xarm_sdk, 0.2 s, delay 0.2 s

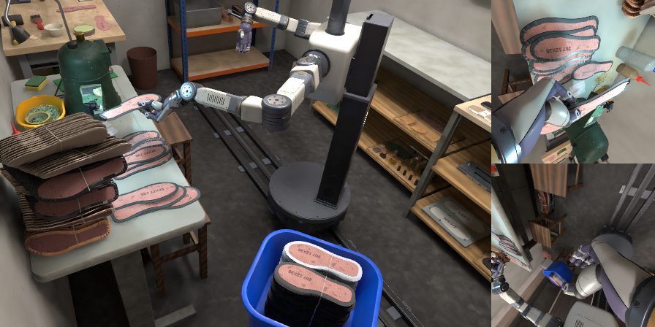R 534 -114 922, -42 91 2, 12 7 -99, 47, tips 15 15 124, 21 77 125, 5 77 125, -12 79 122, -27 80 109. L 571 623 928, 99 15 4, -2 -18 98, 0, tips 16 -35 124, 22 -50 126, 4 -51 124, -13 -47 121, -28 -49 109. Base. Camera -275 1541 1706, 31 -69 -65, -89 -45 6
right.set_servo_cartesian([533.7, -114.0, 922.0, -88.9, -7.9, 24.4])
right.set_gripper_position(416)
right.move_thumb(15.0, 15.4, 124.1)
right.move_index(20.8, 77.3, 125.2)
right.move_middle(4.5, 77.3, 125.1)
right.move_ring(-12.3, 78.5, 121.8)
right.move_little(-27.2, 80.3, 109.2)
left.set_servo_cartesian([571.3, 623.0, 928.4, 87.4, -10.0, 99.2])
left.set_gripper_position(2)
left.move_thumb(15.7, -35.2, 124.3)
left.move_index(21.9, -49.9, 125.5)
left.move_middle(4.2, -51.0, 123.7)
left.move_ring(-12.5, -46.7, 121.5)
left.move_little(-27.6, -49.1, 109.1)
base.move(0.0, 0.0, 0.0)

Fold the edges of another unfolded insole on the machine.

right.set_servo_cartesian([533.9, -114.0, 921.9, -88.9, -7.9, 24.4])
right.set_gripper_position(418)
right.move_thumb(15.0, 15.2, 124.0)
right.move_index(20.8, 77.4, 125.2)
right.move_middle(4.6, 77.5, 125.1)
right.move_ring(-12.7, 77.8, 121.3)
right.move_little(-27.1, 80.4, 109.1)
left.set_servo_cartesian([580.9, 739.0, 915.8, 88.0, -9.2, 122.7])
left.move_thumb(17.4, -47.2, 120.3)
left.move_index(20.1, -39.2, 121.9)
left.move_middle(4.2, -51.3, 124.0)
left.move_ring(-12.0, -44.7, 120.5)
left.move_little(-27.0, -48.9, 108.9)
base.move(0.1, -0.1, 0.0)
